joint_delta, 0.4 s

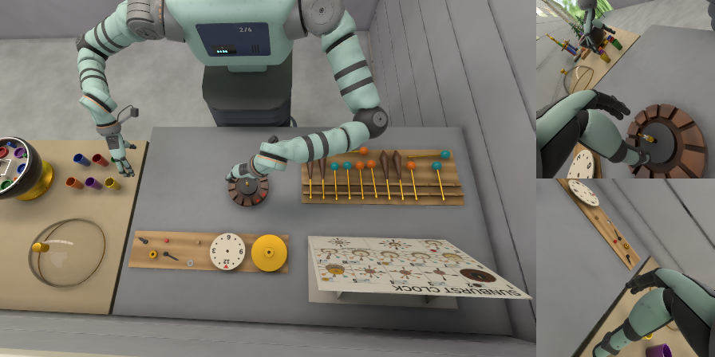R joints -10 61 13 135 72 -81 49, 380 -363 840, 0 -1 -100, 99 11 0, 81, tips 13 -10 103, 18 89 104, 3 90 105. L joints 60 41 -53 108 96 -76 3, 434 15 830, 0 1 -100, -6 100 1, 57, tips 13 -7 106, 20 -75 106, 5 -78 105. Torso joints 198. Base. Camera 731 146 1619, -35 -7 -93, -4 100 -6

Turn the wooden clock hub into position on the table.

L500502503501511500487499t500505500i500498499m500502500 B500500500
